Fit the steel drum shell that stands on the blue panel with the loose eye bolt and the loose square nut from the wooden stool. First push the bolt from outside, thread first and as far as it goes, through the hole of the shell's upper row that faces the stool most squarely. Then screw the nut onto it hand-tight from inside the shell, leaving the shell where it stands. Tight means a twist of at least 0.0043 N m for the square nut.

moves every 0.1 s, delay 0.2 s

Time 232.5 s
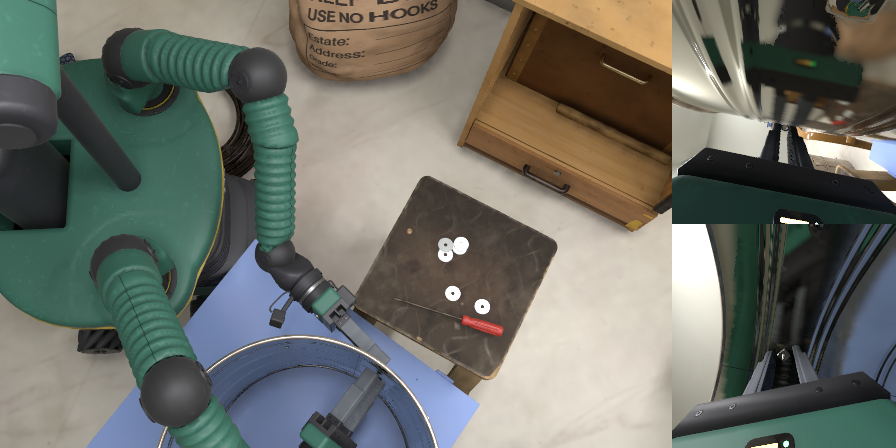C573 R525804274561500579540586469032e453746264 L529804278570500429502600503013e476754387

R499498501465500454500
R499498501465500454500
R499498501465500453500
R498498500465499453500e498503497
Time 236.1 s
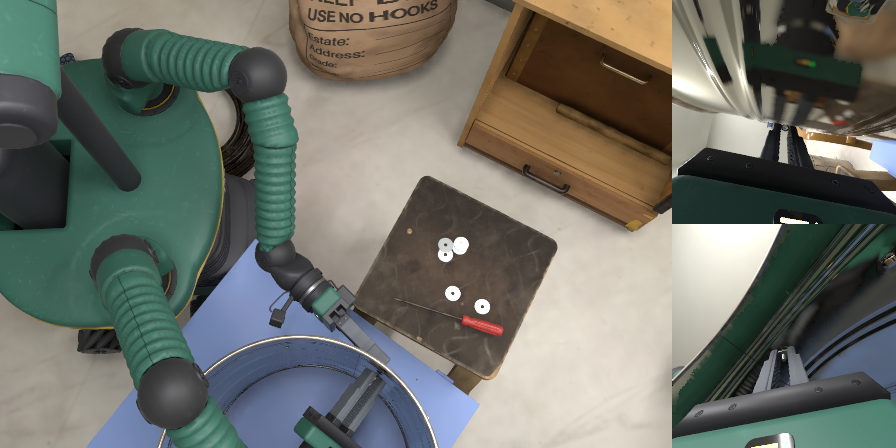C573 R525804274560500580558568456015e452746263 L529804278570500429502600503013e476754387

R500498500535500546500
R500498500534501546500
R499498501534501546500
R499498501532500543517
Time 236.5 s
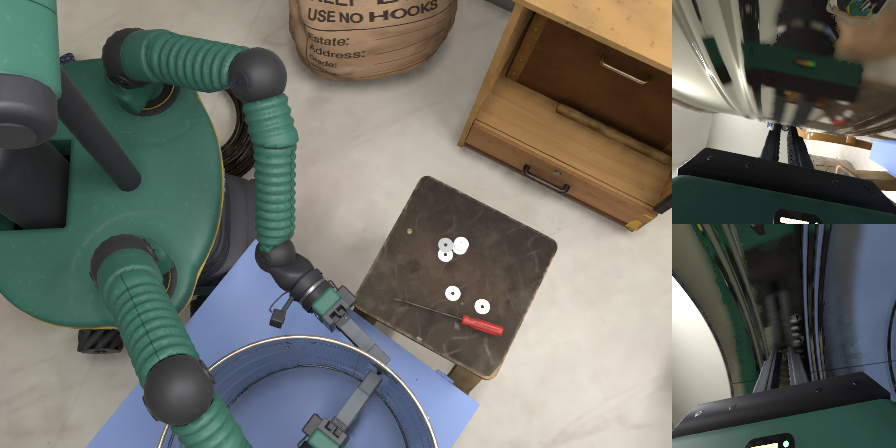C573 R526804274560500580497600502015e454747264 L529804277570500429502600503013e476754387

R499498501521500527500
R499498501508500510500
hold
R499498501497500497500
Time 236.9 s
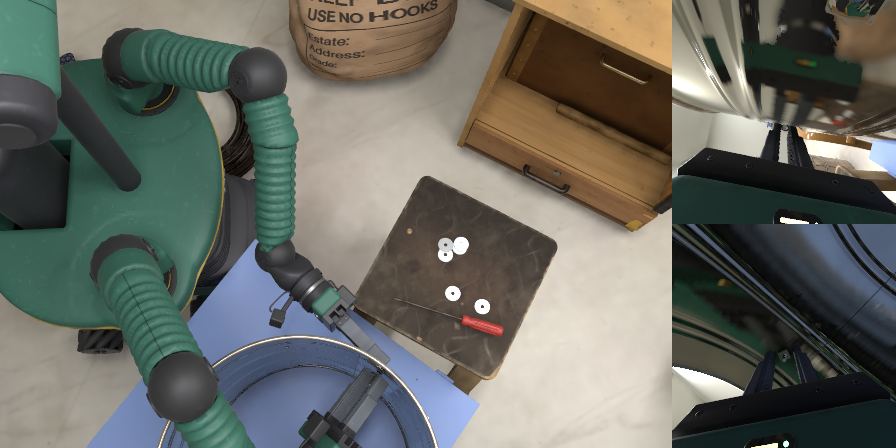C573 R525804274561500579452579537032e456746265 L529804278570500429502600503013e476754387

R499498500485500481500
R499498500473500464500
R499498500466500455500
R499499501465500453500e499502498
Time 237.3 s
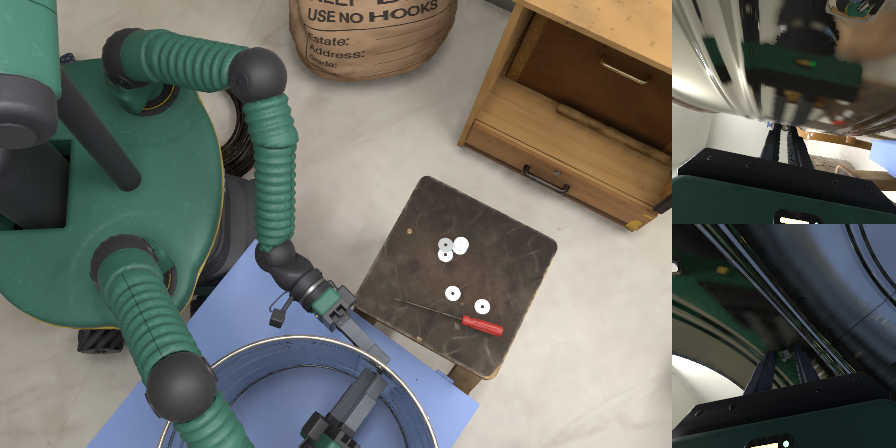C573 R525804274561500579467591525032e455746265 L529804278570500429502600503013e476754387

R499499501465500453500
R499498501465500454500
R499498500465500454500
R499498501465500453500
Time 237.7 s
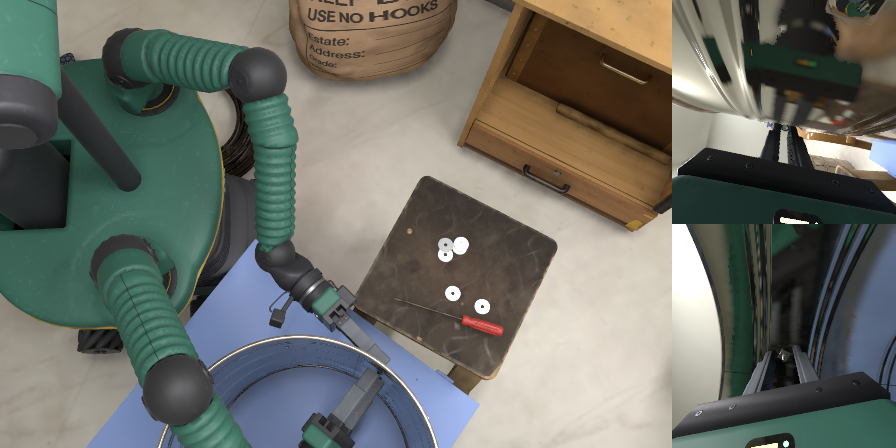C573 R526804274561500579533591475032e454746264 L529804278570500429502600503013e476754387

R499498500465500453500
R499498501465500454500
R499498501465500454500
R499498501465500454500
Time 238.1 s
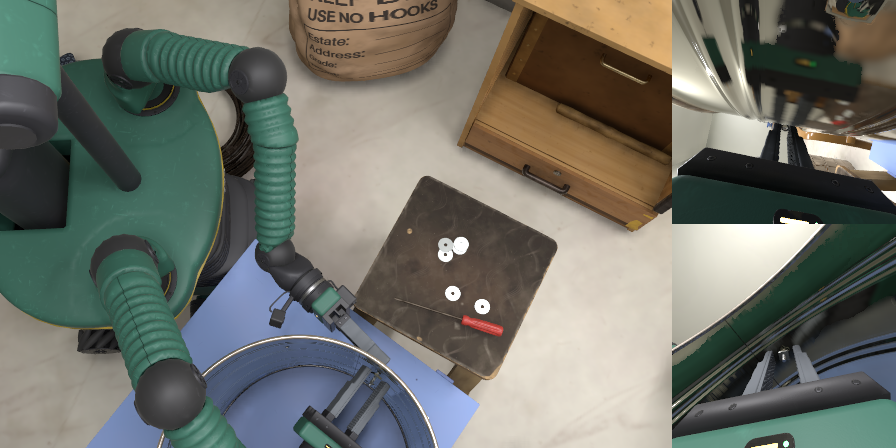C573 R526804274561500579576528441032e452746263 L529804278570500429502600503013e476754387

R499498500465499454500
R499499500465499453500
R499499501465500453500
R499498501465500454500
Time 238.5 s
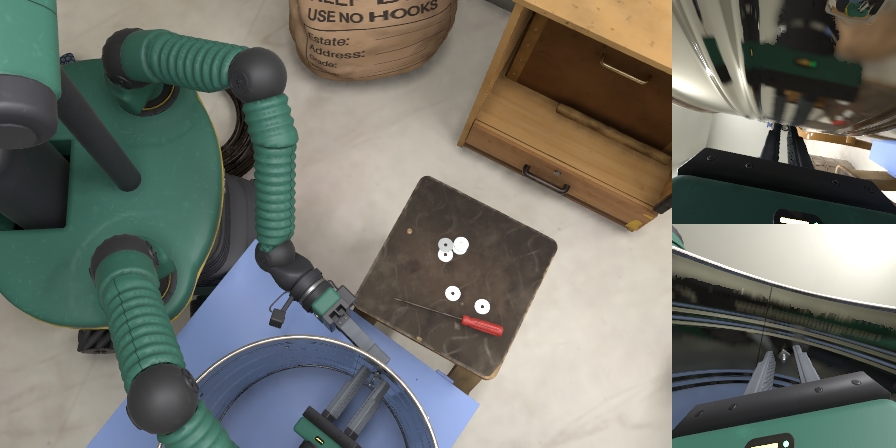C573 R526804274561500579567446449032e449746261 L529804278570500429502600503013e476754387

R499498501465500454500
R499498500465500454500e497503496
R499498501465500454500
R499498501465500454500
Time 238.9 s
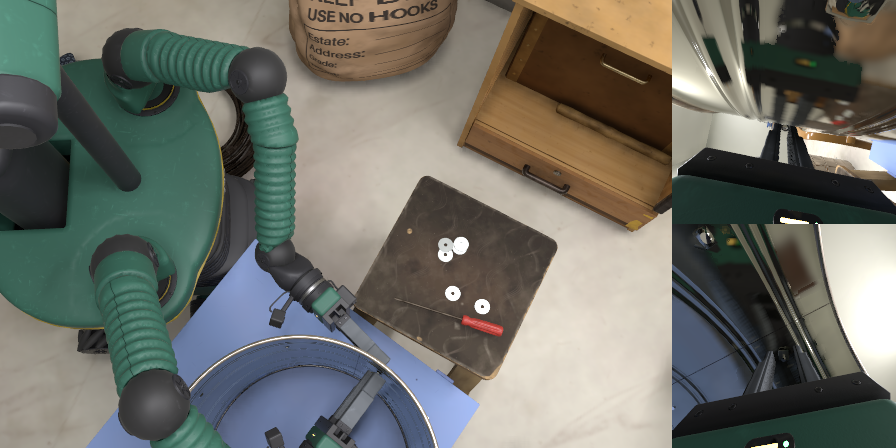C573 R526804274561500579511401491032e446747259 L529804278570500429502600503013e476754387

R499498501465499453500
R499498500467500457468
R499498500479500473500
R499498501492500490500
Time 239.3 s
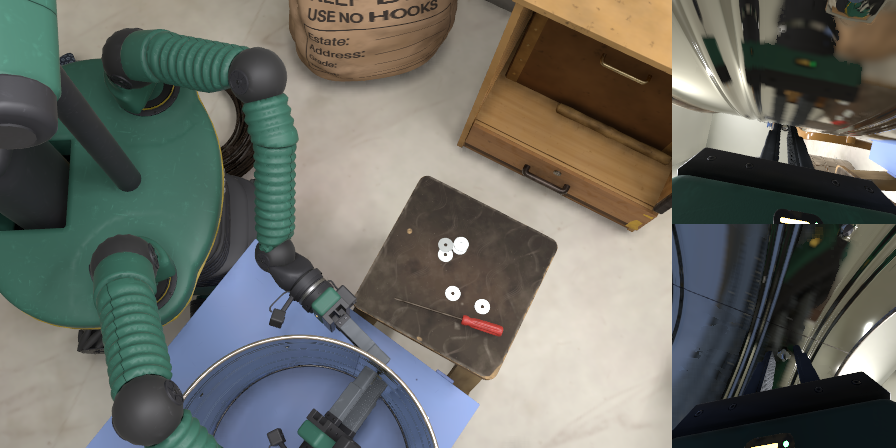C573 R526804274561500579448424539032e444748258 L529804278570500429502600503013e476754387

hold
hold
hold
R499499501514500519500
R499499501529500538500
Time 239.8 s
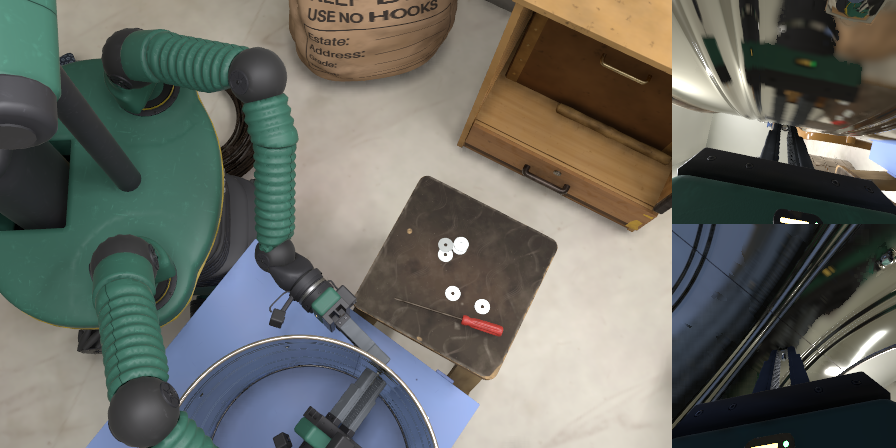C573 R526804274561500579437439548016e443748257 L529804278570500429502600503013e476754387

R499498501534500546500
R499498501535500546500
R499498501535500546500
R499498501535500546500
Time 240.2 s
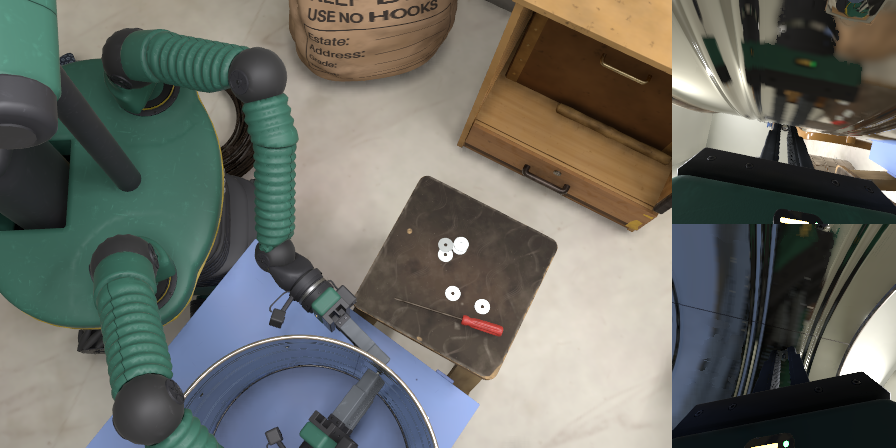C573 R526804274561500579472406521016e445747258 L529804278570500429502600503013e476754387

R499498501535500546500
R499498501535500546500
R499498501535500546500
R499497501535500546500
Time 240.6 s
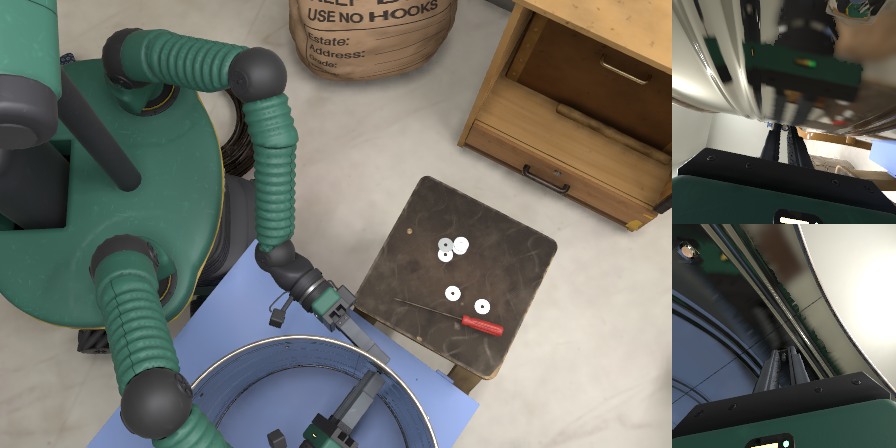C573 R526804274561500579538412471016e447747260 L529804278570500429502600503013e476754387

R499497501535500546500
R499497501535500545500
R499498501535500545500e509501504
R499498501535500546500
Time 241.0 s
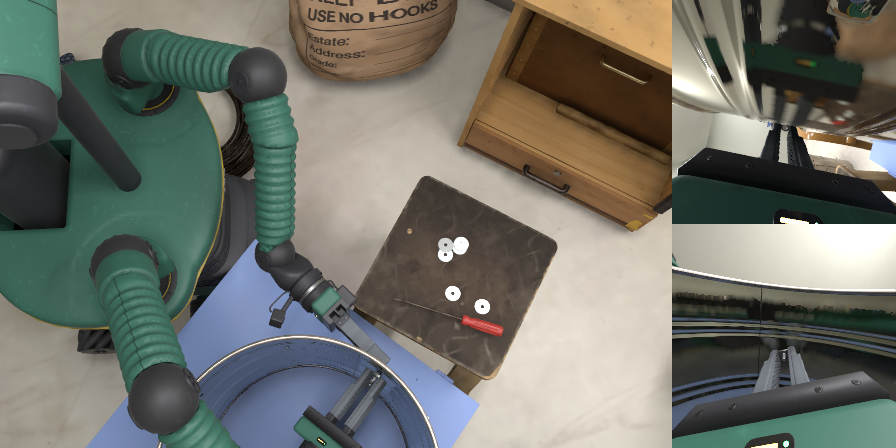C573 R526804274561500579578479441016e450746262 L529804278570500429502600502013e476754387

R499498501535500546500
R499497501535500546500
R499498500535500546500
R500498500535500546500
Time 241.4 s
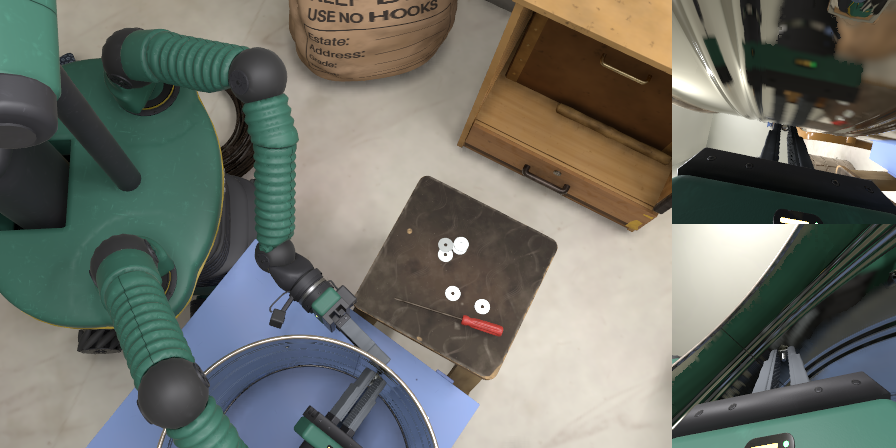C573 R526804274561500579564560451016e453746263 L529804278570500429502600503013e476754387

R500498500535501546500
R499498500535501547500
R499498501535500546500
R499498501532500543516
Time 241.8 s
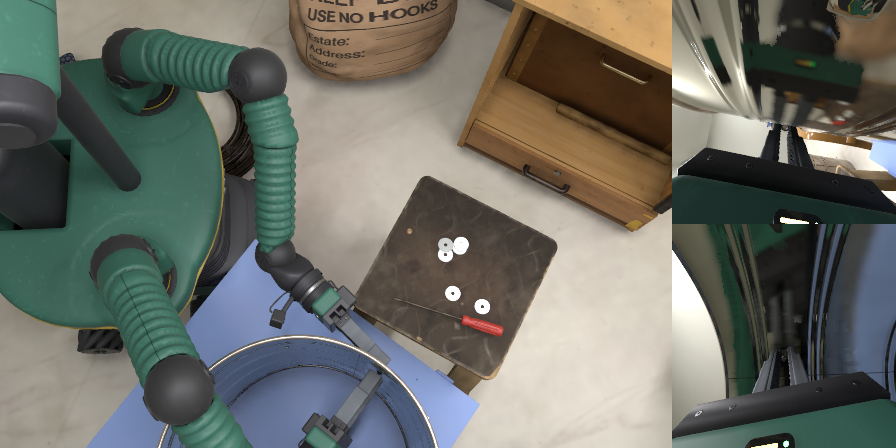C573 R526804274561500579497600502016e455746265 L529804277570500429502600503013e476754387

R500498500520500527500
R499498501508500510500
R499498501
R499498501497500497500
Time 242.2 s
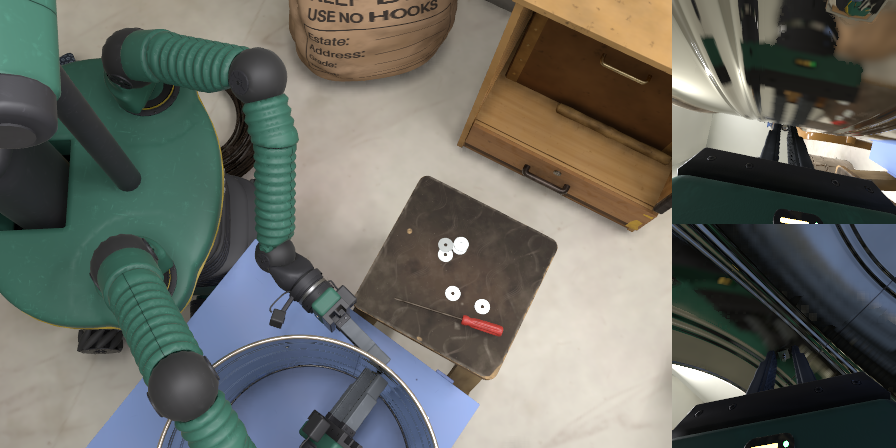C573 R526804274561500579453580536032e456746265 L529804278570500429502600503013e476754387

R499498501485500481500
R499498501473500463500
R499498500466500455500
R499499500465500454500
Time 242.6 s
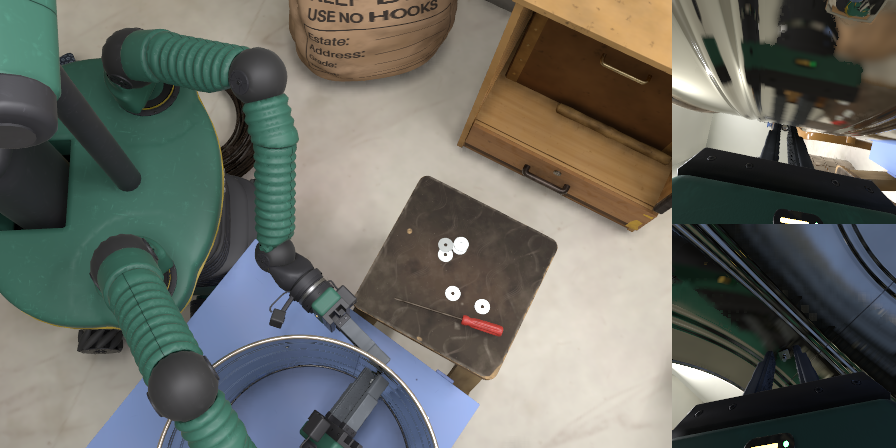C573 R526804274561500579460587530032e456746265 L529804278570500429502600503013e476754387

R499499501465500453500
R499498501465500453500e499502498
R499498501465500454500
R499498501465500454500
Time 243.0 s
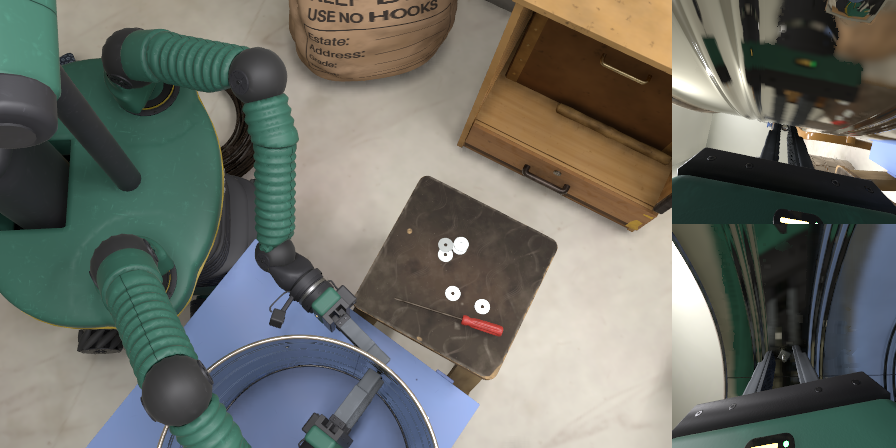C573 R526804274561500579525595481032e454746264 L529804278570500429502600503013e476754387

R499498500465500453500
R499498500465500453500
R499498501465500454500
R499498501465500454500
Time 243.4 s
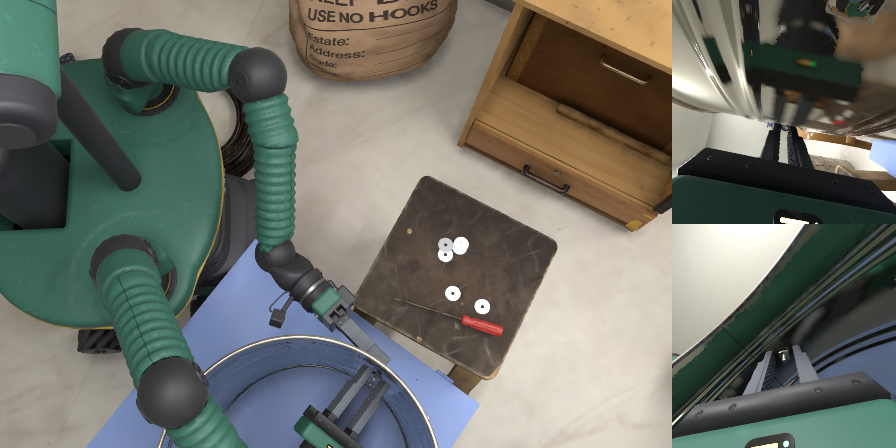C573 R526804274561500579573538444032e452746263 L529804278570500429502600503013e476754387

R499498500465499454500
R498499500465499454500
R499499501465500453500
R499498501465500453500
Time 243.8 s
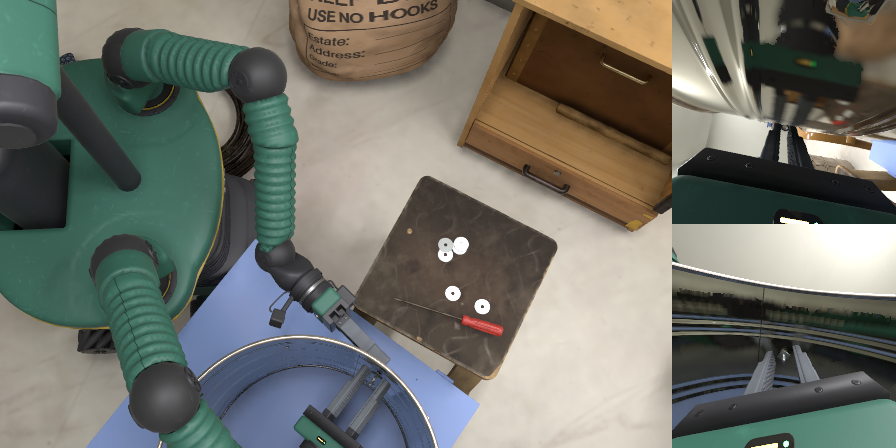C573 R526804274561500579571455445032e450746261 L529804278570500429502600503013e476754387

R499498501465500454500
R499498500465500454500
R499498501465500454500
R499498501465500454500
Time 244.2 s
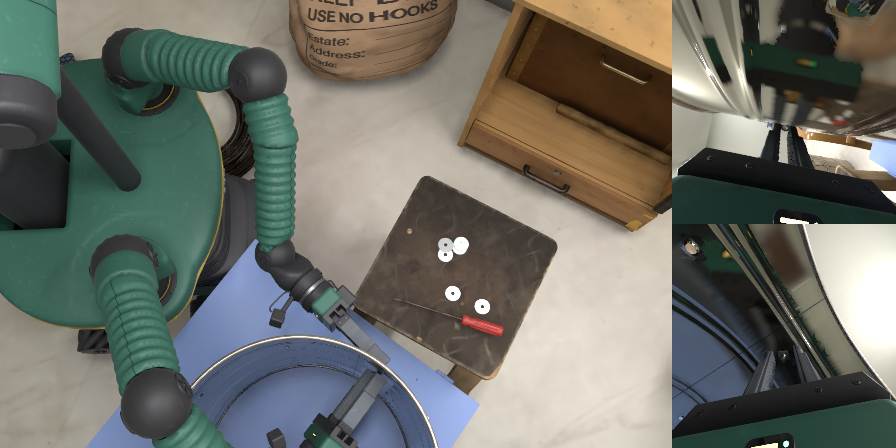C573 R526804274561500579520403485032e447747259 L529804278570500429502600503013e476754387

R499499501465499454500e497504496
R499498500467499457468
R499498501479500472500
hold
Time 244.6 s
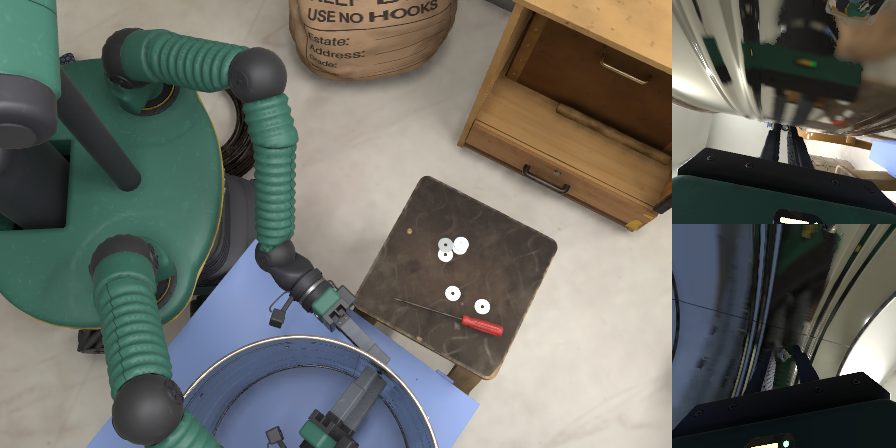C573 R526804274561500579455418534032e444748258 L529804278570500429502600503013e476754387

hold
hold
hold
R499498500514500519500
R499498500528500538500
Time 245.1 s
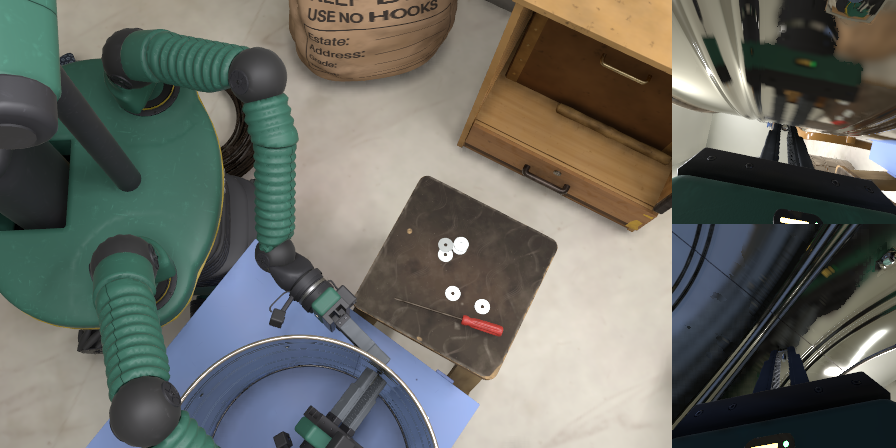C573 R526804274561500579437439548015e443748257 L529804278570500429502600503013e476754387

R499498500534500545500
R499498501535500546500
R499498501535500546500
R499498501535500546500
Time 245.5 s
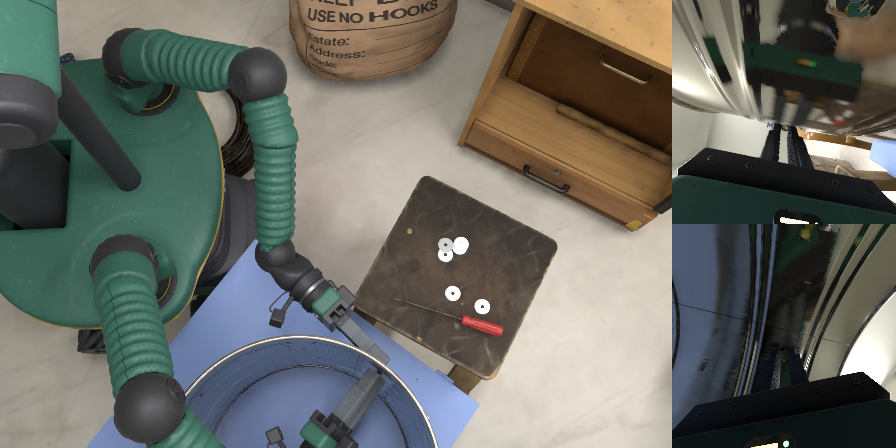C573 R526804274561500579472406522015e445747258 L529804278570500429502600503013e476754387

R499498501535500546500
R499498501535500546500
R499498500535500546500
R499497500535500546500
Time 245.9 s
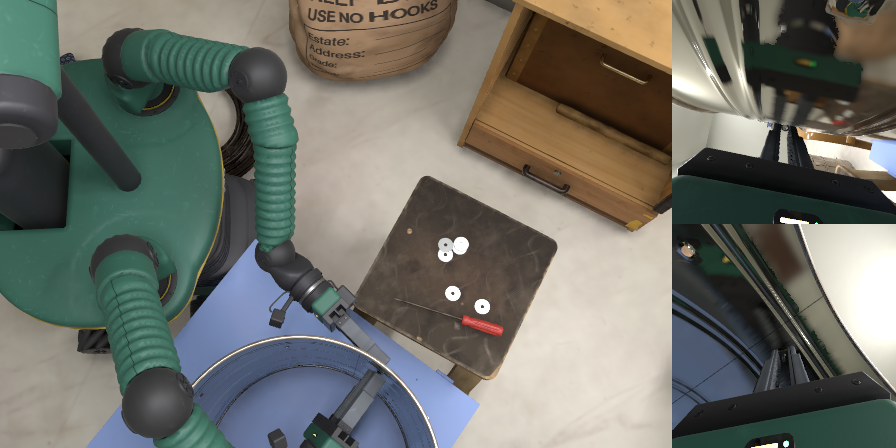C573 R526804274561500579538412471015e448747260 L529804278570500429502600503013e476754387

R499497500535500546500
R499498501535500546500
R499498501535501546500
R499498501535501546500
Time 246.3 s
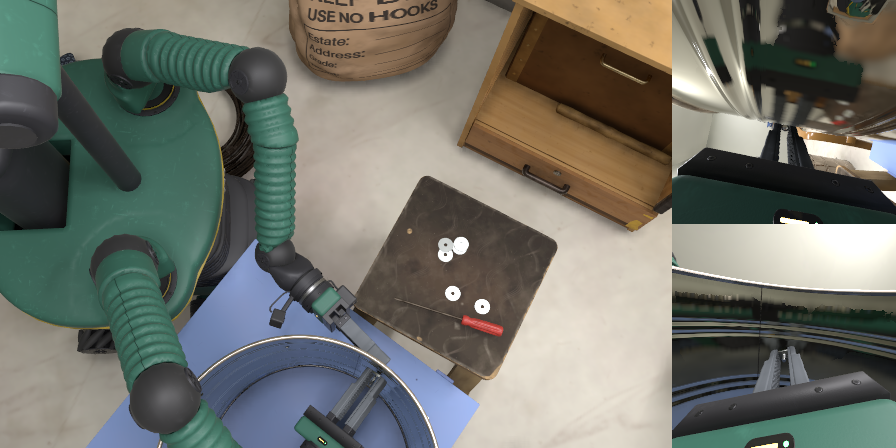C573 R526804274561500580578479441015e450746262 L529804278570500429502600503013e476754387

R499497500535500546500
R499498500535500546500
R499498500535501546500e508501504
R499498500535501546500
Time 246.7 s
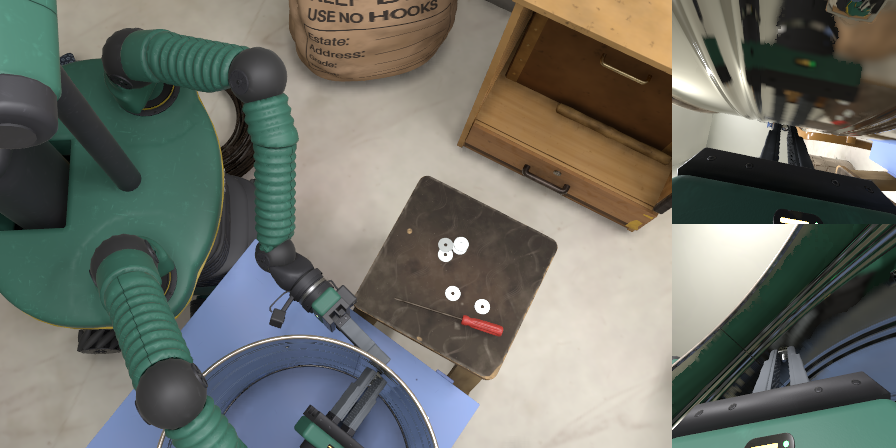C573 R526804274561500580564560451015e452746263 L529804278570500429502600503013e476754387

R499498500535500546500
R499498500535500546500
R499498500534500546500
R499498500532500543517
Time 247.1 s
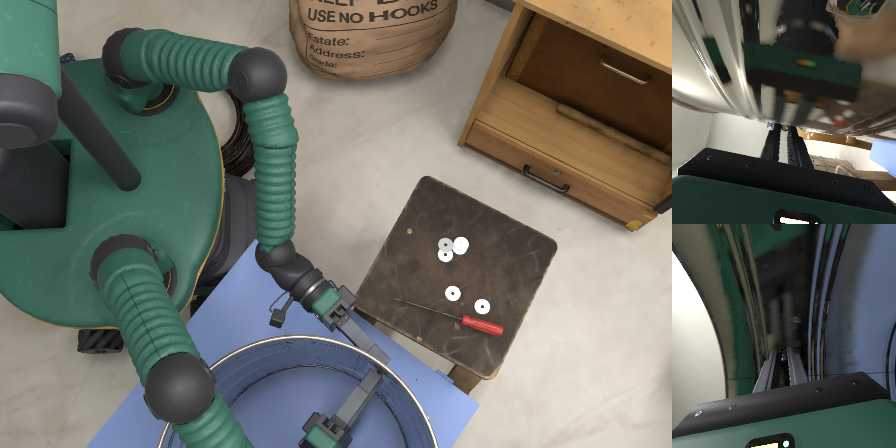C573 R526804274561500579506600496015e455746265 L529804277570500429502600503013e476754387

R499498500521500527500
R499498501508500510500
hold
R499498501497500497500
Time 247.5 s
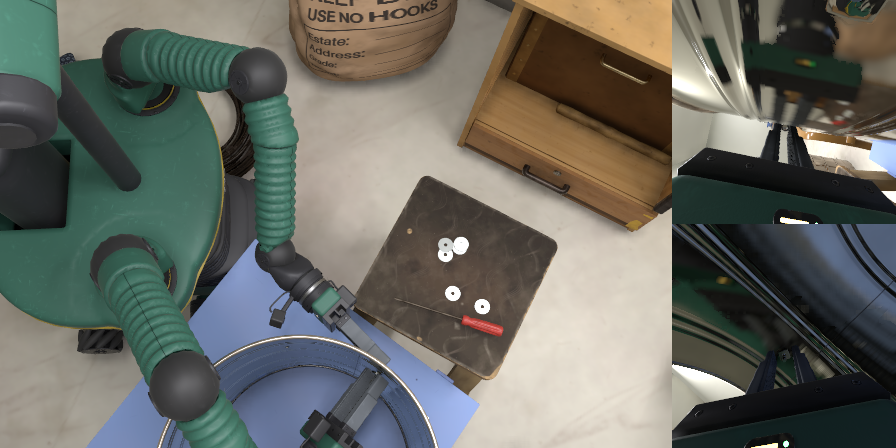C573 R526804274561500579453580537032e456746265 L529804278570500429502600503013e476754387

R499498501485500481500
R499498501473500464500
R499498501466500455500
R499499500465500453500
